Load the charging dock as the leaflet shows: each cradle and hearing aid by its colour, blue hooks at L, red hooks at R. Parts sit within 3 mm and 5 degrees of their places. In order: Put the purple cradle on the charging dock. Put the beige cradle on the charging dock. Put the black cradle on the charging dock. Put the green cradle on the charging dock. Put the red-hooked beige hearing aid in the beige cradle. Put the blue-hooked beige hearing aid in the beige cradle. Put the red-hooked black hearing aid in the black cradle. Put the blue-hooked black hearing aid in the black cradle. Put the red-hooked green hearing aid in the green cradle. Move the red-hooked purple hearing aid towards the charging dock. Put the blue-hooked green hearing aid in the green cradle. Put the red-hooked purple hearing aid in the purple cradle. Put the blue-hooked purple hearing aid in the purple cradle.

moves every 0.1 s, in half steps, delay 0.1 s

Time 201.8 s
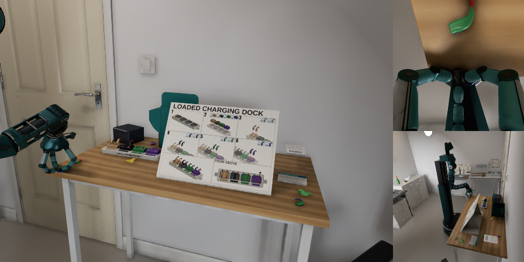C515 R368610491500600500564500423027t500478636i519511637m481511636e352564418

R498482500498478484500
R496490497498464475500
R494490497499452469500
R494488497497446465500
R494488497497444463500
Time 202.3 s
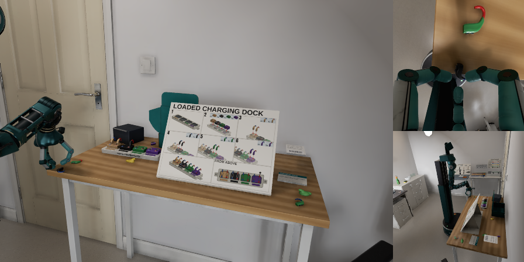C515 R368606490520598501583484446028t500478636i519511637m481511636e354564419

R494490497496442461500
R495490495494440461500
R495490495494440463500
R495492495493440465500
R495492495494442463500
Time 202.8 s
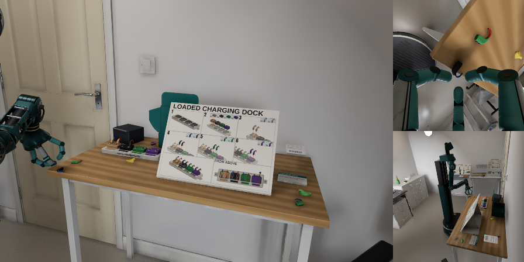C515 R367602490549586516587451496028t500478636i519511637m481511636e359564417

R495492495494442463500
R497494495492442462500
R499496496492442462500
R499496496492442462500
R499496496490442462500
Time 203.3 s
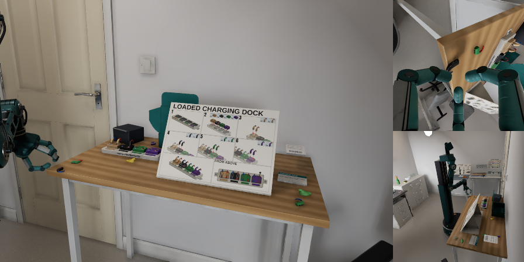C515 R367600489560568541555427541028t500478636i519511637m481511636e365563414

R499498496490442460500
R501500496490442460500
R503500496488442462500
R502500498486442461500
R502502498484444461500
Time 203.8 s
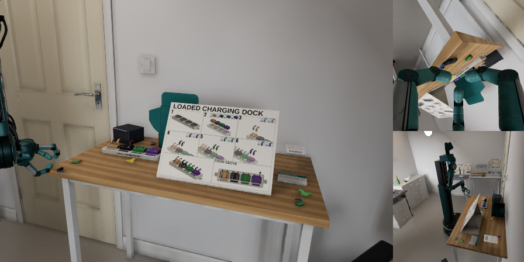C515 R366599489552553566497423564028t500478636i519511637m481511636e374561410

R502502498484444461500
R502502498484444461500
R505504497482444461500
R505504497480446461500
R502504498478446458500
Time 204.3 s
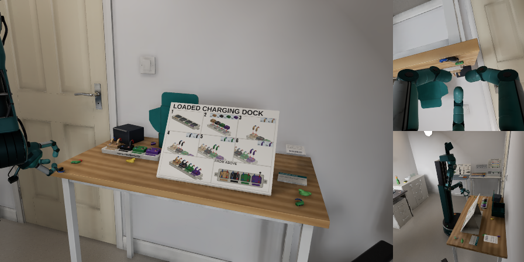C515 R367600489534550579445442560028t500478636i519511637m481511636e382557406

R502506498478448458500
R504508499478450456500
R504508499477450454500
R502510498477452454500
R502512498477456454500
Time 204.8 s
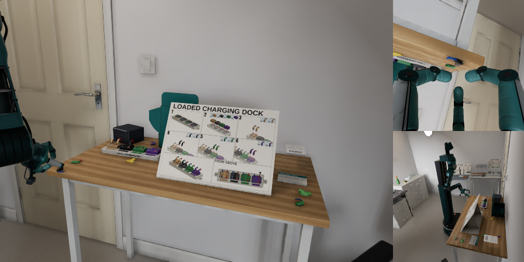C515 R367602489515559579405487528028t500478636i519511637m481511636e388555403

R502512500477458454500
R504510501478464458500
R504510501483470463500
R502510500486474470500
R502508500487480476500
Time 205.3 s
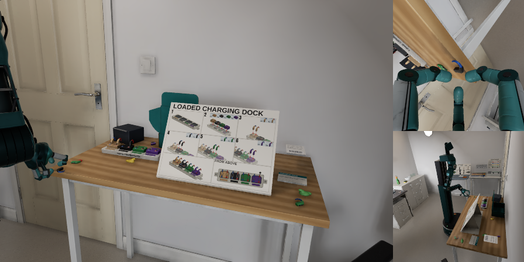C515 R368605488514569571404526493028t500478636i519511637m481511636e389554403

R502504500493488483500
hold
hold
hold
R501512508500500500500t500502500i499499499m501499500
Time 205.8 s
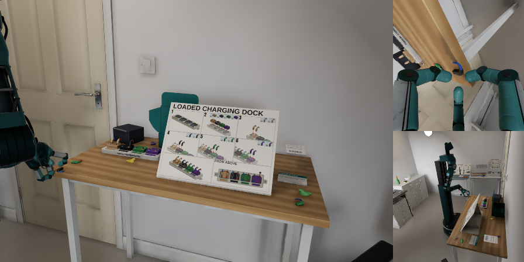C515 R368606488516571569408535484028t500478636i519511637m481511636e390554403

R502524514500498500500t500504499i496498498m504498498
R502524516t500501500i499499500m501500500
R502518512t500502499i497498499m503498499
R503510507t500499501i501500501m499501501
hold
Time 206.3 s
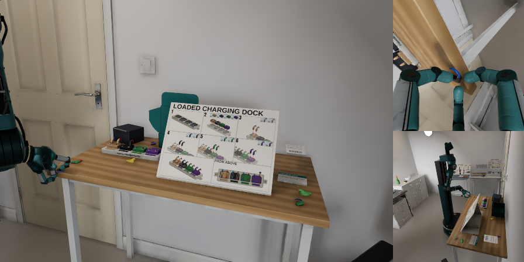C515 R369611492515571569408535484022t500480635i517510636m484509635e384555401

hold
R500500500
Rt500503500i498499500m502499500
Rt500505500i496498500m504498500
Rt500505500
Rt500504500i496498500m504498500
Rt500504500i496498500m504498500
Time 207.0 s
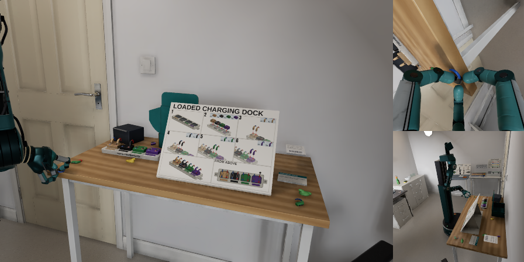C515 R369611492515571569408535484017t500484636i515508636m485509636e384555401

Rt500499500i496498500m499500500
Rt500501499i498499499m502499499
Rt500503497i496498496m505497496
hold
R500496502i497498498m504498498
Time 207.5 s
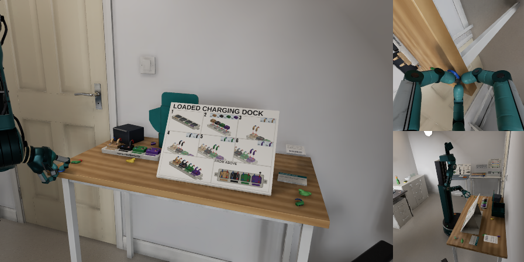C515 R369611491515571569408535484014t500485637i513507637m486508637e384555401

R500492502t500502499i498499499m502499499
R500490502
R498490502t500502499i496498498m502499499
R493486509i497498499m501500500
R487480518
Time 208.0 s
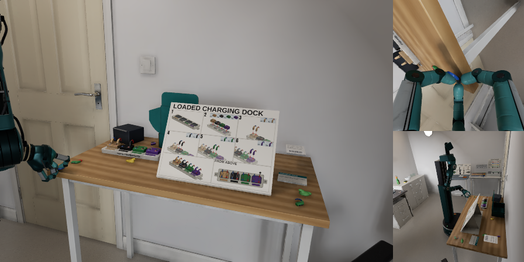C515 R368609492515571569408535484010t500486636i512507635m489506635e384555401

R477470533
R471466542502504502500
R484468542510520514500i499499499
R501474536518536525500
R511476532527546532500
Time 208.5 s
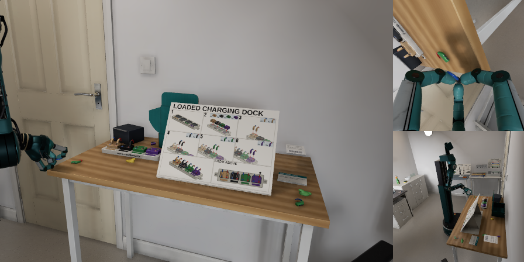C515 R364602500516569570406532490010t500486636i511506636m489506635e378559406

R516478531531550535500i499499499
R520478529535548538500i498498499
R520480529537546538500t500503499i497498499m501499500
R520480527537546538500t500503498i497497498
R522482528537546538500i497497497m502499499
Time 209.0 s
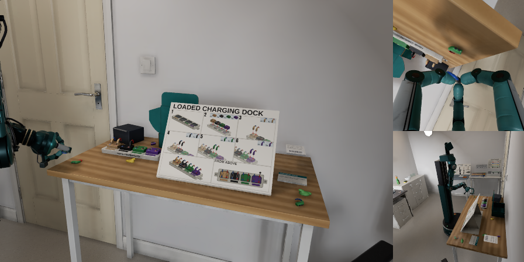C515 R368595509528554579407496536010t500486636i511506636m489506635e370562413

R524482528539544536500i496497497
R524484528541544535500t500503498
R522486526541544535500i497497498
R524486526541546535500
R526486526542546533500
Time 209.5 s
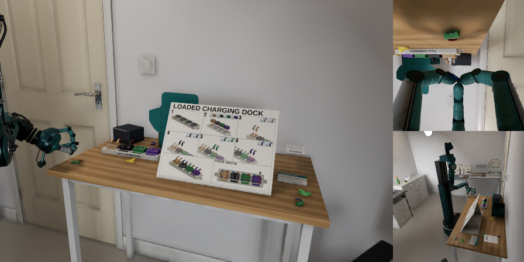C515 R375591516547536581436451559009t500487636i511506635m489506635e364564420

R526488526542546531500
R524490526542546531500
R526490526542546531500
R527490524542548529500i497497498
R527492524542548527500i497497498
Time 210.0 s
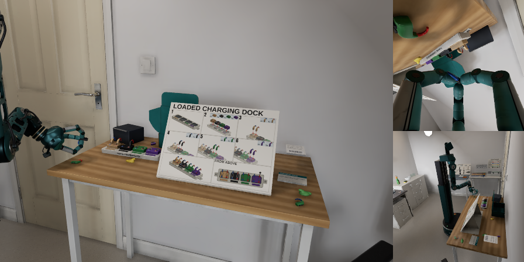C515 R383587522571523567480416550009t500487636i511506635m489506635e359565430

R526494526542548527500i497497498
R526494526542550527500i497497498
R528494527540550528500i498497498
R529496525540550528500i498497498
R529496525541550526500t500504497i498497498
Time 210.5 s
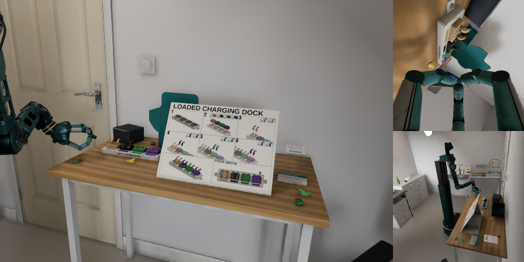C515 R390585528589521541514403518009t500487636i511506635m489506635e355564445

R528496527541552524500i498497498
R530494527541552524500i498497498
R530496527541550526500i497497498
R532498527541550526500i497497498
R532498527539552524500i497497498
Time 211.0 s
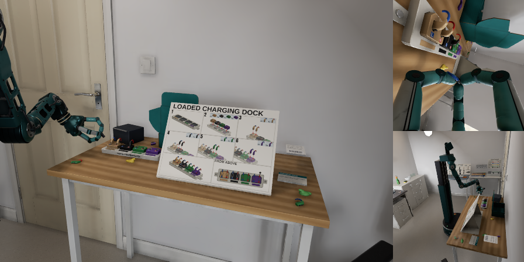C515 R398585534594533506533411470009t500487636i511506635m489506635e356560461

R534498527537552524500i497496498
R534500527539552526500i497496498
R536504528539554526500i497496498
R538506528537554526500i498496498
R540508528535550523500i498496498
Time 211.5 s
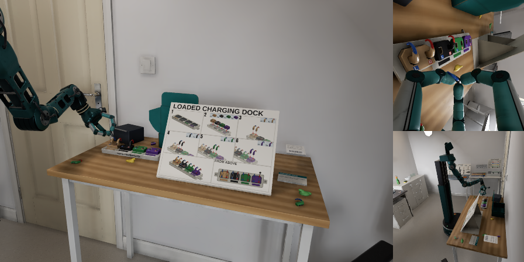C515 R408586541578558477522440423009t500487636i511506635m489506635e362553476

R538510528533546523500i498496498
R535512525527540522500i497496498
R529514521522534517500i497496498
R522520515516524513500i498496498
R513522510511516508500i498496498
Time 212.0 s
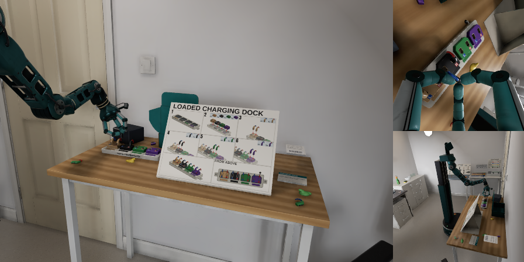C515 R417589547553579468496465406009t500487636i511506636m489506635e371545485

R505514505505508505500t500503498i499497499m499500500
Ri499497499
Ri499497499
R500500498t500502499i499498499m501499500
R500502498t500501499i499498499
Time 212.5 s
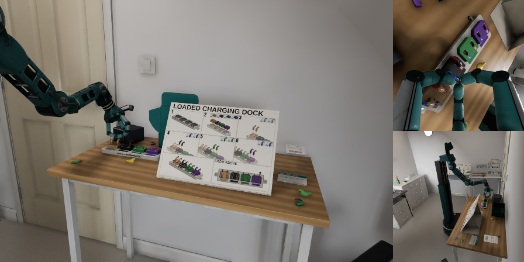C515 R418592549547583468490469405010t500487636i511506636m489507635e373544487

R500512498500498502500i499498499
R502522500497498504500i499498499m500500499
R502524500497498504500i499498499
R500518500t500503498i498497498m501500499
R500514498500500502500t500502499i499498499
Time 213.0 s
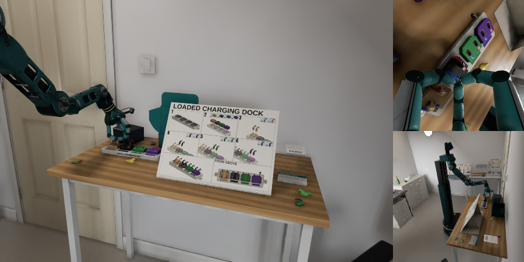C515 R419596548546583468491468406010t500486636i511506636m489506635e373543487

R500510500i499498500m500500501
R500506500i499498499
R498506500i499498499m501500500
R500508500i499498499
R500508500i499498499
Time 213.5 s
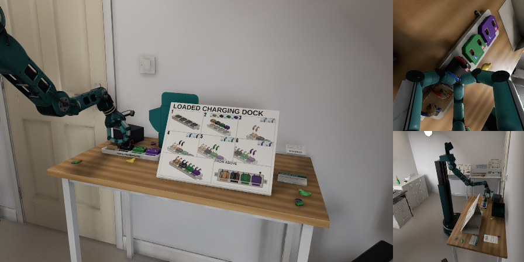C515 R419599548545583468492468406010t500487636i511507636m489506635e373544487

Ri499498499m499500500
Ri499498499
hold
Ri499498499m501500500
Rt500501499i499499499
R500502502498498500500i500499500
R500502502496496501500t500499500i501500500m499500500
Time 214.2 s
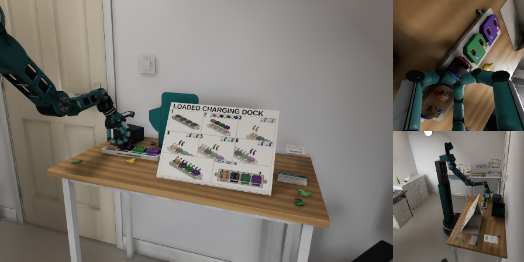C515 R419600548545583468492468406010t500487636i511507636m489506635e373544487

Rt500498500i501501500m498501500
R500500502t500498500i502501500m497502500
R498498502t500497500i502501500m497502500
R496494501i503502500
R494488501t500498500m498501501
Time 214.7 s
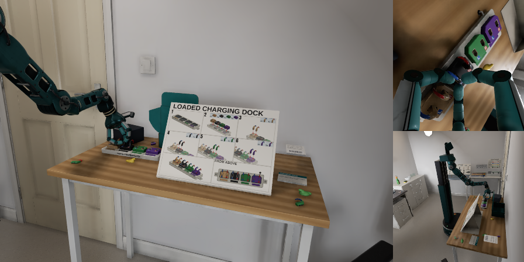C515 R418600549545583467494466406015t500484636i513508636m487508635e374543488

R493482503
R491472505
R489464506
R485462504
R484466502
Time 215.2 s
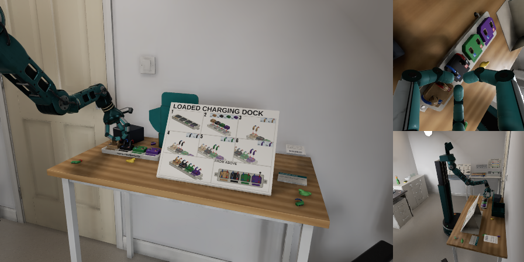C515 R416594550545583467494466406019t500482636i516509636m485509636e373542488

R488480500
hold
hold
hold
Ri498499500
Ri504502502
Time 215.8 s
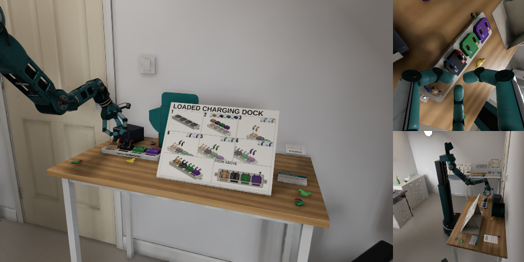C515 R414590550545583467494466406019t500482636i515509636m485509636e372542489

hold
Ri504502502
Ri504502502
Ri504502502
Ri504502502
Ri504502502
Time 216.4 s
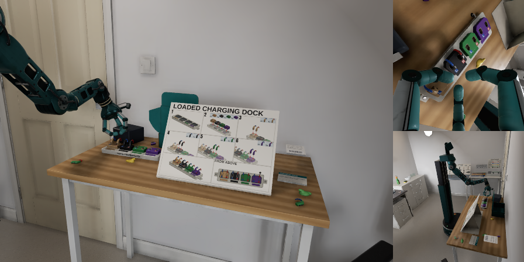C515 R414590550545583467494466406022t500482636i520511639m485509636e372542489

Ri504502502
Ri504502501
Ri504502501
Ri504502501
R500498500498498498500i515509504
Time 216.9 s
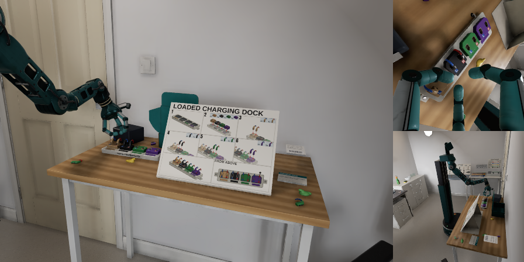C515 R414590550545583467494466406027t500482636i526515641m485509636e372542489

R504496503495488495500i515509503
R505492505489478492500i515509503
R507490507484468487500i516509501
R509486509478460483500i516509500
R511484510473450480500i516509499
